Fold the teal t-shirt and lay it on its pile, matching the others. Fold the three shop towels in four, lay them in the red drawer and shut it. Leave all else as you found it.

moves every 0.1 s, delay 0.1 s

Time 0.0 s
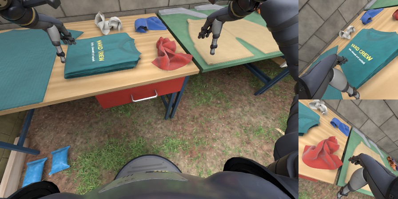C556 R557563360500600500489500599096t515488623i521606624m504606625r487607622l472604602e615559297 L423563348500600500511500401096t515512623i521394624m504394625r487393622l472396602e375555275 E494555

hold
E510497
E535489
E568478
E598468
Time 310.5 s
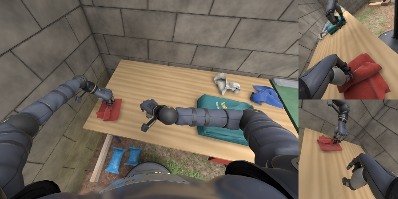C556 R493646326487598515439480577016t515525624i515569625m507543574r490540566l478539560e596600293 L433661350500600500400500506000t515462624i522448626m503448626r487453622l472451609e393591282 E495555

R488503506502495501500 L497505500
R487504505502495502500 L496506500
R488504505502494501500 L495506501
R488504505501494501500 L495506501
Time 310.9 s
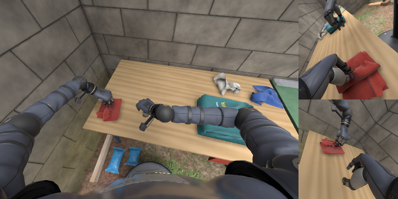C556 R488647328484597517433477571016t515525624i515569625m507543574r490540566l478539560e593600295 L431663350500600500400500506000t515462624i522448626m503448626r487453622l472451609e394592282 E495555

R489504505501495501500e493498507 L494506500
R491503505501496501500e494498506 L494506500
R493502503501497501500e496499503 L495505501
R495501502501498501500e497500501 L497503500500501500500
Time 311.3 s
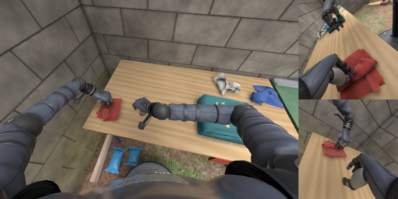C556 R483649330482597517429475566016t515525624i515569625m507543574r490540566l478539560e590599297 L429666351500600500400500506000t515462624i522448626m503448626r487453622l472451609e395592283 E495555

R498501501e499500501 L499501500
hold
hold
hold
R497501504500499501500t500504500i500496500
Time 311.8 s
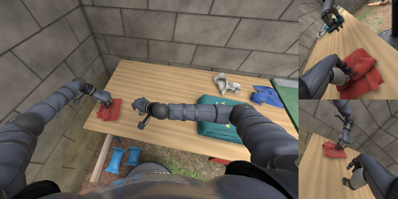C556 R482649331481597517428474564016t515525624i515569625m507543574r490540566l478539560e589599298 L428666351500600500400500507000t515462624i522448626m503448626r487453622l472451609e396592283 E495555

R495502508501498501500
R492503513502497502500t500504500i500496500
R489505517502496503500t500504500i500496500
R487506518501495503500i500496500
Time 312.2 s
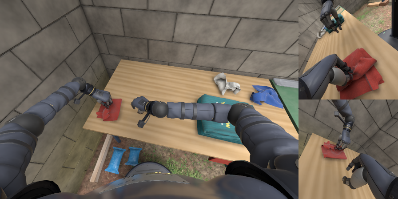C556 R480650334479596518427472562011t515529624i515565625m507543574r490540566l478539560e587599299 L428666351500600500400500507000t515462624i522448626m503448626r487453622l472451609e396592283 E495555

R487506517501495502500t500503500i500496500
R487505517502495502500t500504500i501496500
R487506516502495503500i501496500
R487506516502495503500t500504500i501496500
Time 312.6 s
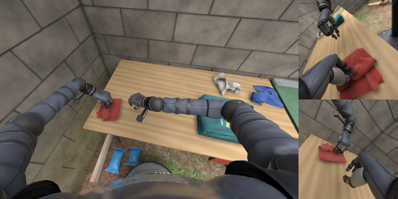C556 R474653342474595518423468556004t515533624i516560625m507544574r490540566l478539560e582598302 L428666351500600500400500507000t515462624i522448626m503448626r487453622l472451609e396592283 E495555

R487507515502496503500t500504500i500496500
R486506515502496503500t500504500i500496500
R485506515502495503500t500504500i500496500
R485507514502495503500t500504500i501495500
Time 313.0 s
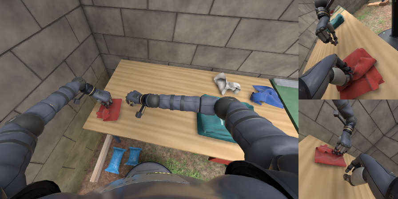C556 R468655349468593519421463549000t515538624i516555625m507544574r490540566l478539560e576597306 L428666351500600500400500507000t515462624i522448626m503448626r487453622l472451609e396592283 E495555

R485507513502496503500t500504500
R485507512502496502500t500503499i501496499
R484507512502496502500t501514495i502485494m500500498r500501498l501500498
R482507513502496503500t500507498i501492498m500500497r500500497
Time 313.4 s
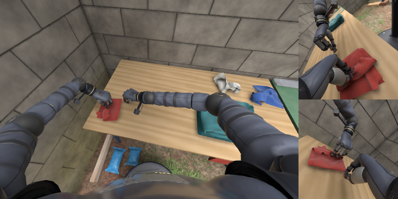C556 R461659355463591519419459542000t515540625i517552626m507544574r490540566l478539560e567595309 L428666351500600500400500507000t515462624i522448626m503448626r487453622l472451609e396592283 E495555

R480507513501496503500t500505499i501495499m500500497r500500497l501500497
R479507513501497503500i501496499m500500497r500500497
R480507512502497503500m500500497l500500498
R484509509502497503500t501505498i501496499r500501498l500501498
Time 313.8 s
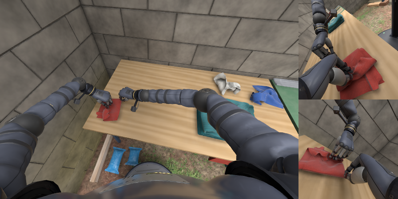C556 R452662361458589518419454537000t515540625i517551626m507544570r490540563l479539556e553593311 L428666351500600500400500507000t515462624i522448626m503448626r487453622l472451609e396592283 E495555

R488509508501497503500l500501499
R492511504501498502500
R496512501t500505498e484511489
R499512500t501510496i501491496e489512489
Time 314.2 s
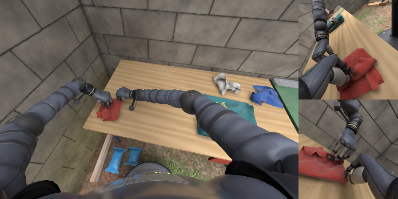C556 R446666364454587518419450532000t515540624i517551626m507544568r490541561l479540555e541594309 L428666351500600500400500507000t515462624i522448626m503448626r487453622l472451609e396592283 E495555

R500509500t502522491i503479490
R501506500t504531484i506468482m500501498r500501498l500500499
Rm500500497r500501497l500501498
Rt505530485i506467482m500500497
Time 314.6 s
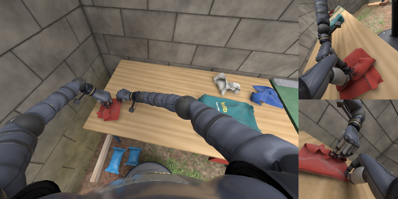C555 R445670364454587519419450532000t514543623i517551626m507544568r490541560l478540555e537597306 L428667351500600500400500507000t515462624i522448626m503448626r487453622l472451609e396593284 E495555

R500501500m500500497r500501497l500501498
Rl500501498
Ri506468481m500501498 L499500500t504471487i497518492m501508496r500497500l500498501
Lt502490495i499502498m501495498r499486502l498488502
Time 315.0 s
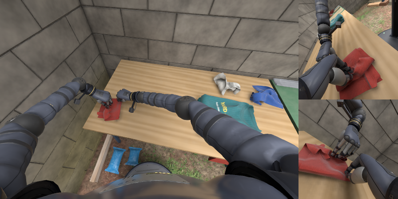C555 R445670364454587519419450532000t511544623i517550625m507544564r490542557l478542552e537597306 L428667351500600500400500507000t515462624i522448626m503448626r487453622l472451609e396593284 E495555

Rr499501499 L498500500t500513500i499485500m501484499r499477502l499477501
L497500500t500522501i499478499m501478500r500472501l501479500
Rt508529485 L497500500t500525501i499478499m500483500r501484498l501486499
L497500501t500512500i500488499m500490500l501491499
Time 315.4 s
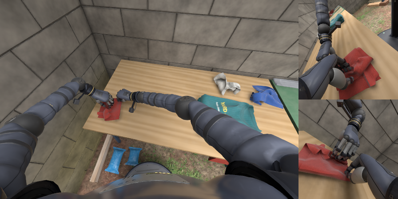C556 R445670364454587519419450532000t511545623i517550625m507545563r490543556l478542551e537597306 L427667351500600500400500507031t515476625i521431626m504429626r487427624l471428610e396592283 E495555

L497500501m500497500r501499498l501494499
L497500501t500499500
L497500500r500499500
L497499500
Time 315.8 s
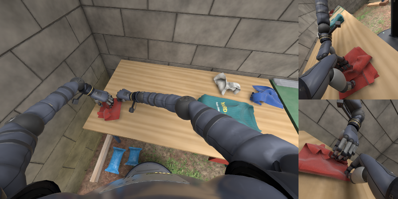C556 R445670364454587519419450532000t510545623i517550625m507545563r489543556l478542551e537597306 L426667351500600500400500507045t515483624i521423625m504424625r488424621l472421609e396592284 E495555

Ri506469482 L497500500
L497500500
hold
hold
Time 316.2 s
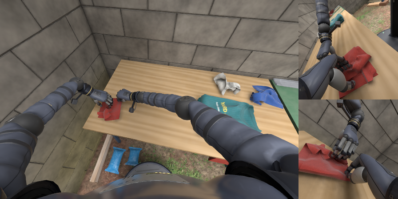C556 R445670364454587519419450532000t510545623i517550625m507545563r489543556l478542551e537597306 L424667351500600500400500507044t515483624i521423625m504424625r488423622l472421609e396592283 E495555

hold
L500500500500500503500
L499500501500500505500
L499499501501500507500
L498500500501501510500
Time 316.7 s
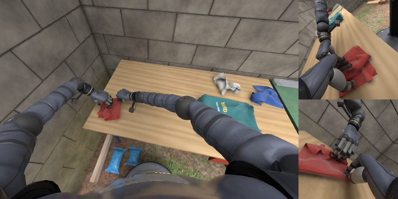C556 R445670364454587519419450532000t510545623i517550625m507545563r489543556l478542551e537597306 L424667351497600500400497507044t515483624i521423625m504424625r488423622l472421609e396592284 E495555

L497500500501501511500
L496499501501500510500
L495499501501500510500e496492503
L495501501501501509500
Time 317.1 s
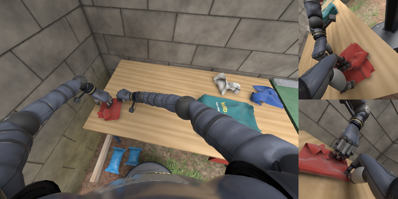C556 R445670364454587519419450532000t510545623i517550625m507545563r489543556l478542551e537597306 L422666352481598502402481508044t515483624i521423625m504424625r488423622l472421609e394590283 E495555

L493500501500501506500
L490500501
L487500502
L485501502
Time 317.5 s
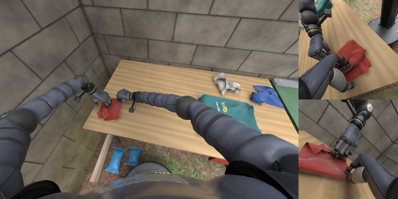C556 R445670364454587519419450532000t510545623i517550625m507545563r489543556l478542551e537597306 L418666352472596502404472508044t515483624i521423625m504424625r488423622l472421609e393587284 E495555

L484501502
L483501502
L483501503
L483501503i500501500
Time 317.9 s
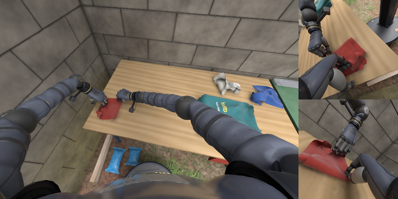C556 R445670364454587519419450532000t510545623i517550625m507545563r489543556l478542551e537597306 L411666353473596502404473508044t515483624i521423625m504423626r488423622l472421609e393587285 E495555

L484500502
L485500501
L487500501
L490500501
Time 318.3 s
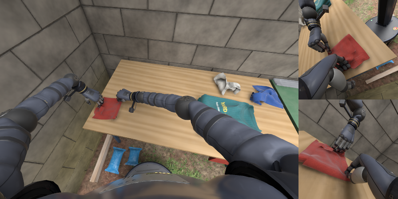C556 R445670364454587519419450532000t510545623i517550625m507545563r489543556l478542551e537597306 L404667354473596502404473508044t515483624i521424625m504424625r488423622l472421609e394587285 E495555

L493499500500499500500
L495497500500498499500
L496493499500498498500
L496488499500498498500
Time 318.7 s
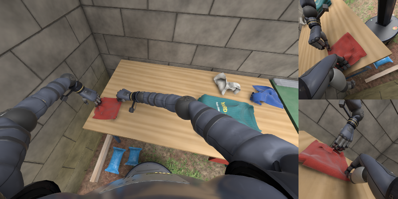C556 R445670364454587519419450532000t510545623i517550625m507545563r489543556l478542551e537597306 L401666354473596502404473507044t515483624i521424625m504424625r488423622l472421609e393586285 E495555

L497486499500498499500
L498487499500498499500
L499490500
L499493500500499500500
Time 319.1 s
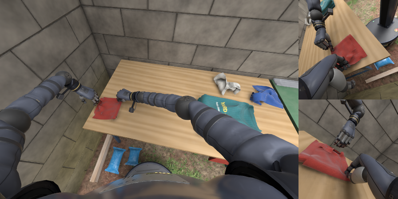C556 R445670364454587519419450532000t510545623i517550625m507545563r489543556l478542551e537597306 L400661353475597501403475504044t515483624i521424625m504424625r488423622l472421609e390584283 E495555

hold
L500499500
hold
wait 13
L501500500500499500500
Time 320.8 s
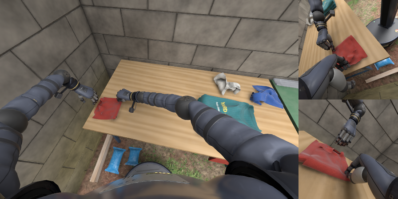C556 R445670364454587519419450532000t510545623i517550625m507545563r489543556l478542551e537597306 L399659353475597501403475503044t515483624i521424625m504424625r488423622l472421609e389584283 E495555

L506500498500496500500
L512499496500493500500e492498492
L518499494500490500500
L522500493500487501500
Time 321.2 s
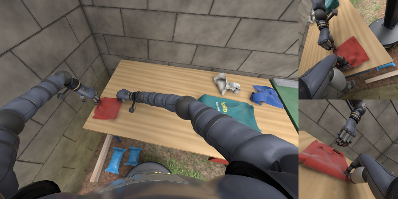C556 R445670364454587519419450532000t510545623i517550625m507545563r489543556l478542551e537597306 L403659352475597499403475496044t515483624i521424625m504424625r488423622l472421609e387584281 E495555

L523500493499485501500
L522499494500484500500
L520500495500485500500
L518500496500485501500
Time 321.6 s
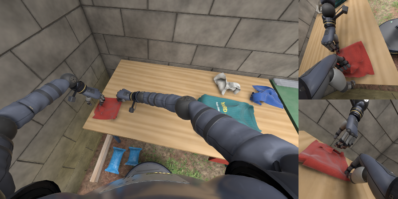C556 R445670364454587519419450532000t510545623i517550625m507545563r489543556l478542551e537597306 L413659349475597493407474474044t515483624i521424625m504424625r488423622l472421609e384584277 E495555

L517500497500485501500
L515501497500485501500
L514505498499488500500
L513510499499491500500
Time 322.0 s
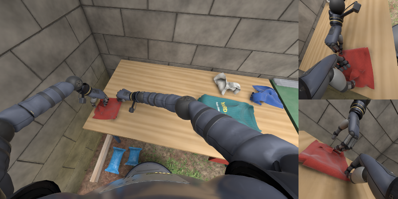C556 R445670364454587519419450532000t510546623i517550625m507545563r489543556l478542551e537597306 L420659347476596487415473454044t515483624i521424625m504424625r488423622l472421609e383585274 E495555

L510515500500494500500e505505503
L505517500501496500500e504504502
L501514499
L498509498
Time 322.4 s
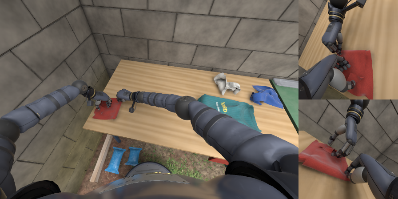C556 R445670364454587519419450532000t510546623i517550625m507545563r489543556l478542551e537597306 L423666347477596485419473448044t515483624i521424625m504424625r488423622l472421609e384587275 E495555

L498504499
L499501500
hold
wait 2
L498500498
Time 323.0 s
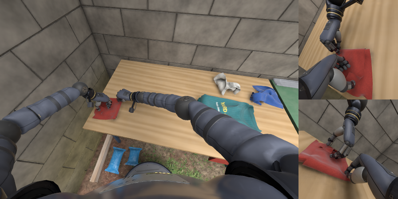C556 R445670364454587519419450532000t510546623i517550625m507545563r489543556l478542551e537597306 L423667347477596485419473448044t515483624i521424625m504424625r488423622l472421609e385588275 E495555

L495500496
L492500495
L490500494
L488500493
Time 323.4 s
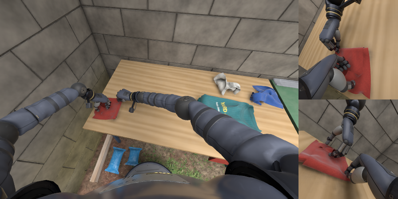C556 R445670364454587519419450532000t510546623i517550625m507545563r489543556l478542551e537597306 L421667345477596485419473448044t515483624i521424625m504424625r488423622l472421609e383587273 E495555

L488499492
L489500492
L489500493
L490500493
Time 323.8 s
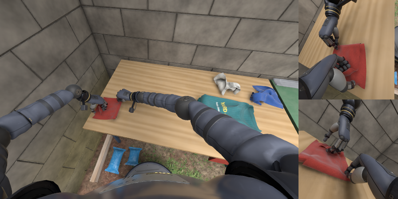C556 R445670364454587519419450532000t510546623i517550625m507545563r489543556l478542551e537597306 L416667342477596486419473448044t515483624i521424625m504424625r488423622l472421609e380586270 E495555

L489500493
L489500493
L489500493
L489500493
